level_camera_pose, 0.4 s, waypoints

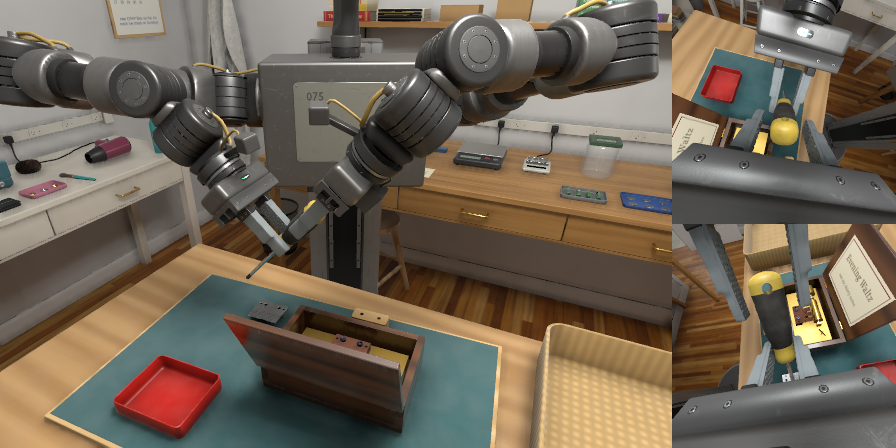R -78 307 531, 65 71 -26, -37 0 -93, 27. L -39 262 515, -62 75 25, 37 0 93, 55. Camera 488, 0 47 88, 100 1 0
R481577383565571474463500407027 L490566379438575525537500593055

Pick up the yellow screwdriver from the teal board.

R480577383565571474463500407000 L486570380439575524537499593055
